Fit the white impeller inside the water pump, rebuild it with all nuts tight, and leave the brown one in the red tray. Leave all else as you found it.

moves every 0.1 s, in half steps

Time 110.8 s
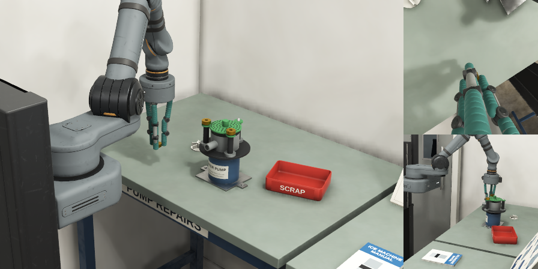C524 R473709693501600499570499429023e465589659

R486578501503570500500
R497562500
R501534499501504501500
hold
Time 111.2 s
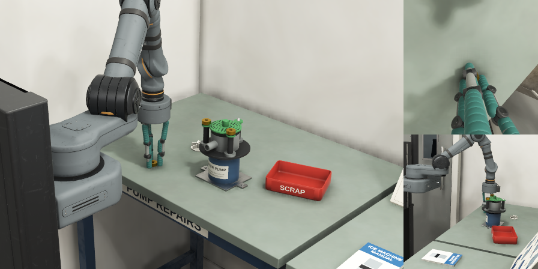C524 R471722693500600500545500411023e465596667

R500504500
hold
R500504500500500500513
hold
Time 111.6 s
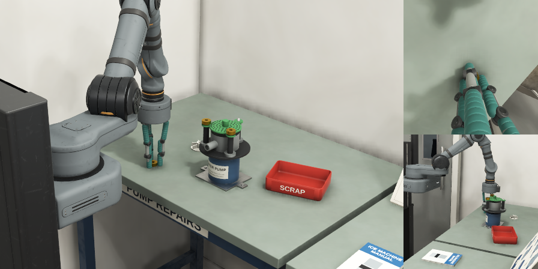C524 R471722693500600500545500411024e465596667

hold
R501502501
R501498501
R501472501
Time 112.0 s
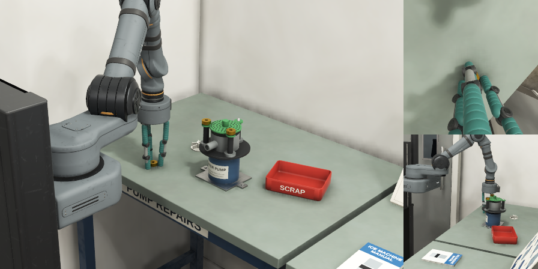C524 R471722693500600500545500411036e465596667

R503440500500506500500
R514422494500540500500
R529420489499580499500
R547418484497602500500
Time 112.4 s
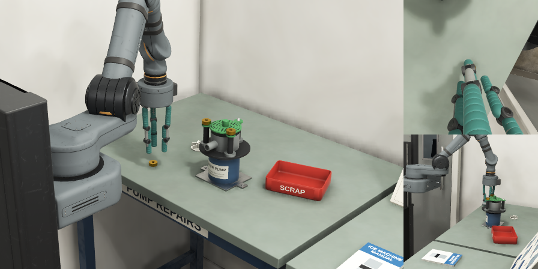C524 R474707692500600501516501401037e465587658

R560414479499606501500
R570410474500608500500
R574412470499608499500
R575416471497608500500
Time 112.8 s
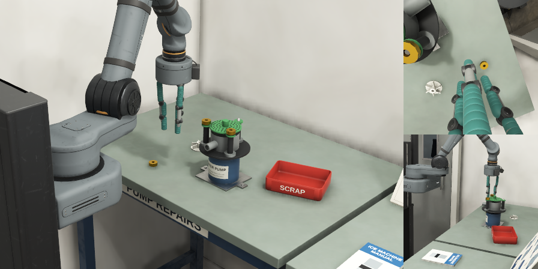C524 R488688686500600501441501419037e468579644

R578422471497608500500
R578432471497606500500
R575444471497608500500
R557472479497608500500
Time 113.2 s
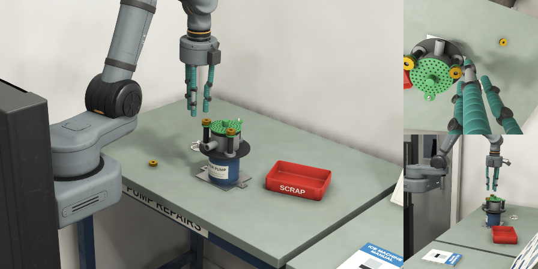C524 R504673680499600501401500486036e472577637

R538504486499602499500
R520538494499566499500
R506558497499526499500
R501544499
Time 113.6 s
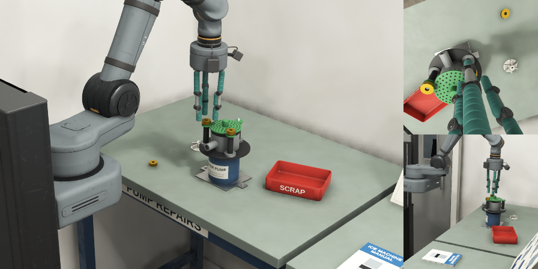C524 R509680678499600500407499536037e475579639

R500516500
hold
hold
R501500501500498500480
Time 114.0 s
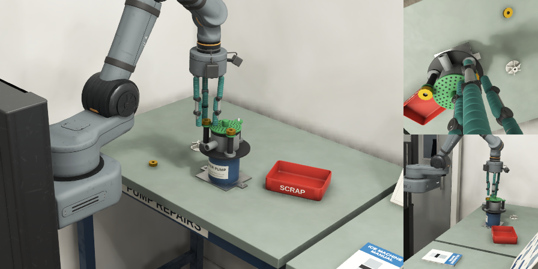C524 R509682678500600500407500536037e475579640

R501500501
R500500500500500500500
hold
hold
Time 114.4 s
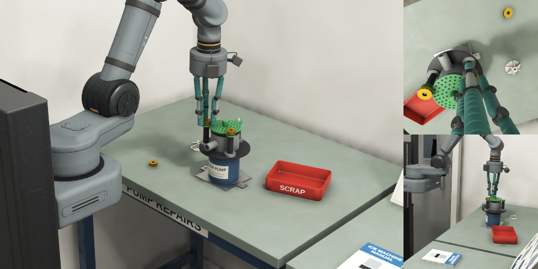C524 R509682678500600500406500535025e475579640

hold
hold
R501498499500500500490
R501498499500496500500
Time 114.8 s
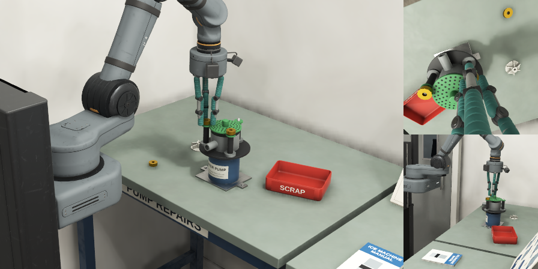C524 R509682678500600500406500535024e475579640

R501498499500456500500
R501498499500408500500
R501498499500386500500
R501498499500382500500
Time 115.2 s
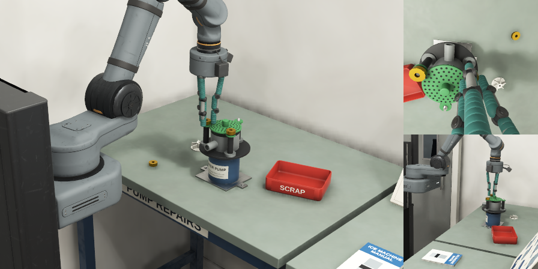C524 R509682678500600499402500480023e477579639

R500498500501380501500
R500498500501380501500
R500498500501382501500
R500498500501380501500
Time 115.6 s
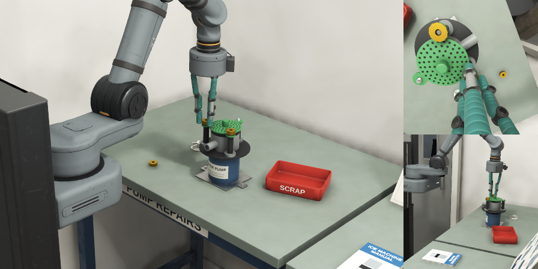C524 R509682678501600499455500411023e479579638

R500498500501380501500
R500498500501380501500
R500498500501382501500
R500498500500382503500
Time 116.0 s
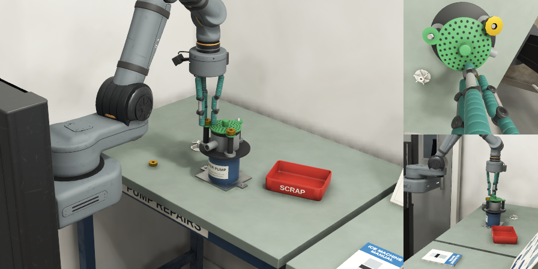C524 R509682678501600500542499409023e480579636

R500498500500382503500
R499498499500380503500
R499498499500380503500
R499498499500380503500
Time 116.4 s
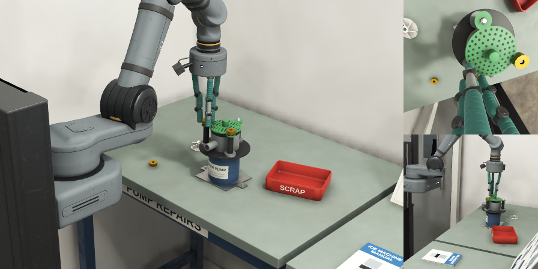C524 R509682678501600500597499477023e482580634

R499498499501382501500
R499498499501382501500
R500498497500382500500
R500498497500380500500
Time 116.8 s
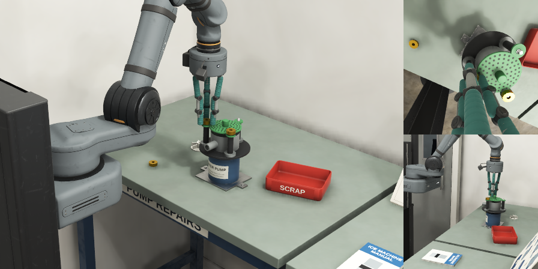C524 R509682679501600500579500561023e484580633

R500498497501382501500
R500498497501382501500
R500498497500380500500
R500500497500388500500
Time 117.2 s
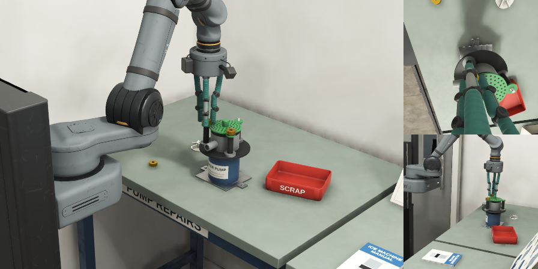C524 R509681679500600500500500600023e485581632

R500500497500428500500
R501500499500472500500
hold
hold
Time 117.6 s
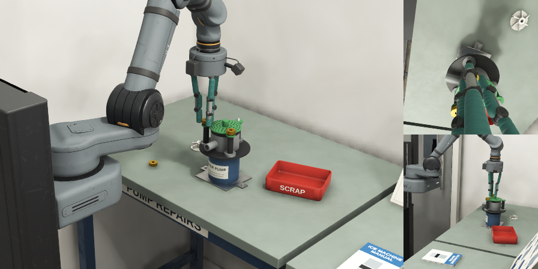C524 R509681679500600500468500595023e485581632

R501500499500500500511
R501500499500510500500
R501500499500552500500
R500500500500594500500
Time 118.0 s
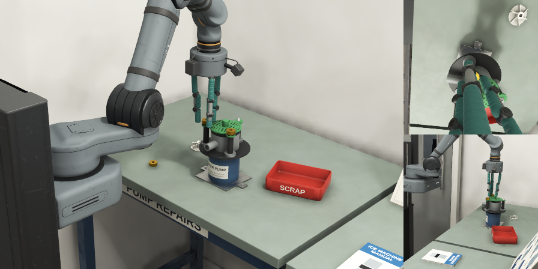C524 R509681678500600500485500599035e485581632

R499500501500614500500
R499500501500620500500
R500498500499618501500
R500498500497618500500
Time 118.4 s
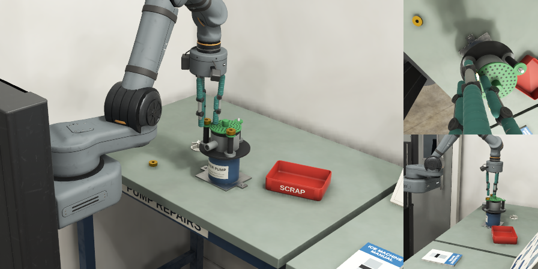C524 R509681678500600500566500575035e484580633

R500500500499620499500
R500500500499618499500
R500500500500620500500
R500500500500620500500
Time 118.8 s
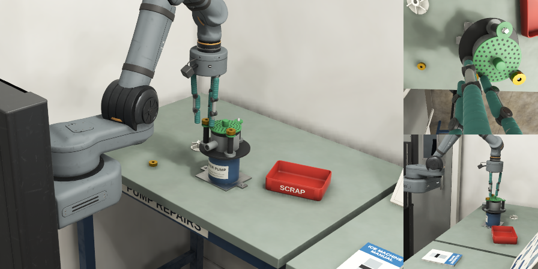C524 R509681678500600500600500495035e483580634

R500500500499618499500
R500500500499618499500e496500502
R500500500500620500500
R501500499500620500500
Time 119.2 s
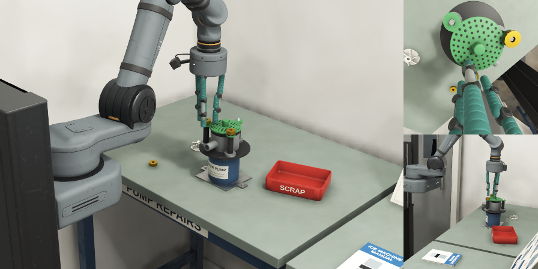C524 R509681678500600500558500418035e482580635

R500500500499618499500
R499500501499618499500
R499500501499620499500
R500500500500618500500
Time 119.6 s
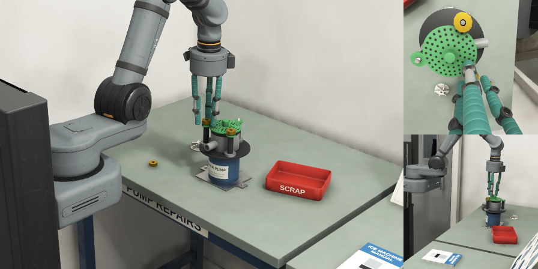C524 R509681678500600500472500404035e480579637

R500500500500618500500
R500500500499620499500
R500500500499618499500
R499500501499618499500
